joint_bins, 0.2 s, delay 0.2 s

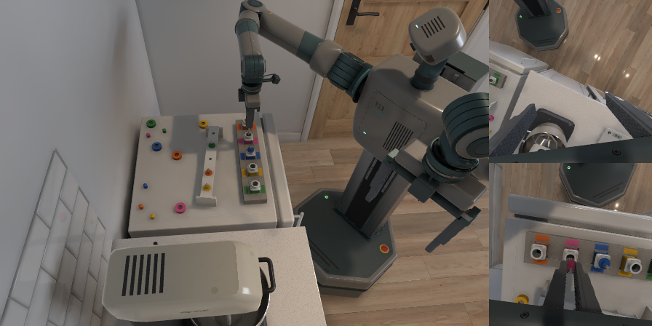R joints 126 83 -117 139 -81 92 -91, 365 -404 985, 0 0 -100, 56 83 0, 14. L joints 146 32 -114 81 -46 106 -135, 538 234 1351, 0 0 -100, 0 100 0, 128. Torso joints 674. Base. Camera 993 278 1940, -41 -45 -79, -77 64 3

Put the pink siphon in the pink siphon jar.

121 128 126 128 121 123 129 13 128 128 128 128 128 128 128 255 128 128 128 128
